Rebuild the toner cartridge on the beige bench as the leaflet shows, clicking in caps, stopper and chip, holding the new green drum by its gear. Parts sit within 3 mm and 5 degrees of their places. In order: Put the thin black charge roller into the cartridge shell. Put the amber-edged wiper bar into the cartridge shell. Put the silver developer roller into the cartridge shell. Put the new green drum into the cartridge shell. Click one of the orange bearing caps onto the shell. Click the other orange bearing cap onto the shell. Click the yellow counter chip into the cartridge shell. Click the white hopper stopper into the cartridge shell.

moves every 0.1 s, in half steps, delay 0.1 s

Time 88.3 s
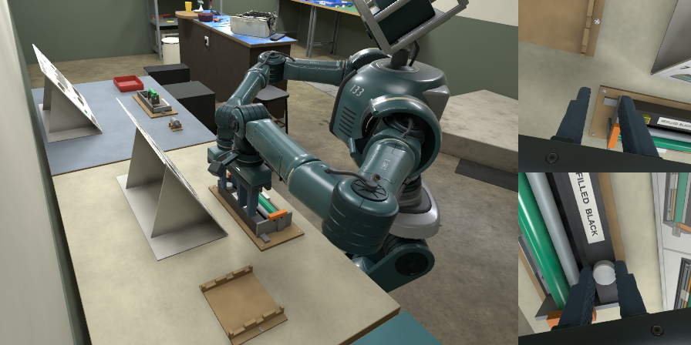C532 R484651471500600500415499448022e513581539 L498627411500600500448500586031e535576346

hold
hold
R500506500
R500496500
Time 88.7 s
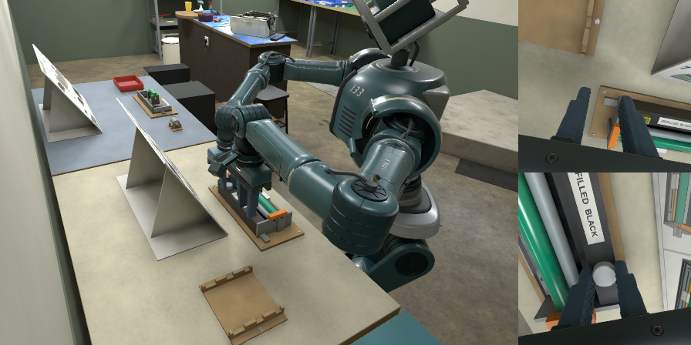C532 R484651471500600500415500448022e513582539 L497628411500600500448500586031e535576346

R500494500
hold
hold
hold
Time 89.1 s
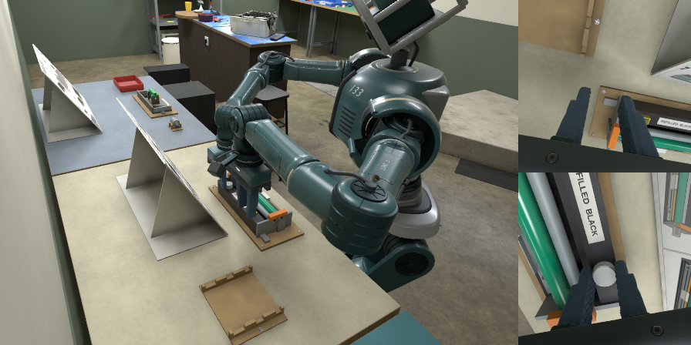C532 R484651471500600500415500448022e513581539 L497627411500600500448500586031e535576346

R500488500
R500478500
R500482500
hold
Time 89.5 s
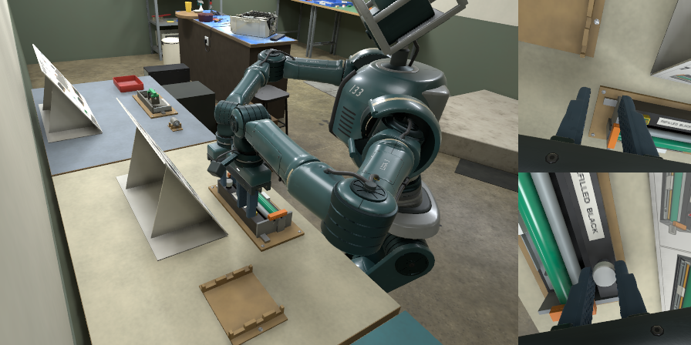C532 R484648471500600500415500448022e513580539 L497627411500600500448500586031e535576346

hold
hold
R500504500
R500506500
R500512500
